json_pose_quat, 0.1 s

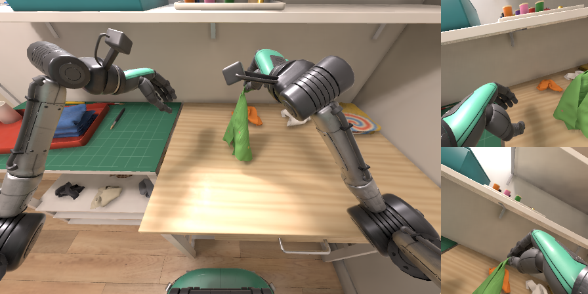R 554 -75 285, 61 20 -76, 79 -8 61, 0, tips 15 44 124, 22 51 126, 5 49 125, -13 47 122, -28 49 109. L 555 148 234, 17 -48 -86, -98 -1 -19, 40, tips 15 -19 124, 21 -74 125, 4 -74 125, -12 -75 122, -27 -76 109. Base. Head 0 36. Camera 169 0 457, 68 0 -73, 0 -100 0
{"right": {"position": [0.554, -0.075, 0.285], "rotation": [0.155, 0.668, 0.660, 0.306], "gripper": 0.000, "thumb": [0.015, 0.044, 0.124], "index": [0.022, 0.051, 0.126], "middle": [0.005, 0.049, 0.125], "ring": [-0.013, 0.047, 0.122], "little": [-0.028, 0.049, 0.109]}, "left": {"position": [0.555, 0.148, 0.234], "rotation": [0.110, 0.668, -0.696, 0.239], "gripper": 0.040, "thumb": [0.015, -0.019, 0.124], "index": [0.021, -0.074, 0.125], "middle": [0.004, -0.074, 0.125], "ring": [-0.012, -0.075, 0.122], "little": [-0.027, -0.076, 0.109]}, "base": [0.000, 0.000, 0.000], "head": [0.001, 0.628]}

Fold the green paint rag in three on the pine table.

{"right": {"position": [0.556, -0.072, 0.300], "rotation": [0.177, 0.647, 0.676, 0.304], "thumb": [0.019, 0.075, 0.108], "index": [0.019, 0.034, 0.118], "middle": [0.005, 0.039, 0.120], "ring": [-0.013, 0.048, 0.122], "little": [-0.028, 0.050, 0.109]}, "left": {"position": [0.553, 0.153, 0.224], "rotation": [0.149, 0.663, -0.691, 0.246], "gripper": 0.039, "thumb": [0.015, -0.020, 0.124], "index": [0.021, -0.075, 0.125], "ring": [-0.012, -0.074, 0.122]}}
